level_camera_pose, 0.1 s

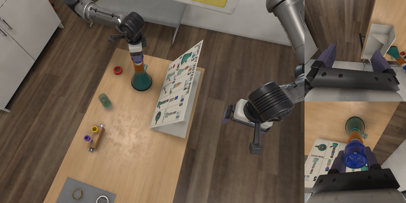R -98 719 552, -1 100 1, -12 -1 99, 51. L 266 603 181, 0 100 0, -93 0 37, 94. Base. Camera 991, -3 92 40, 100 4 0
R476680388499600501488499599051 L567651295500600500407500537094 B500500500

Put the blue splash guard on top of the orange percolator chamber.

R476681388499600501488499599046
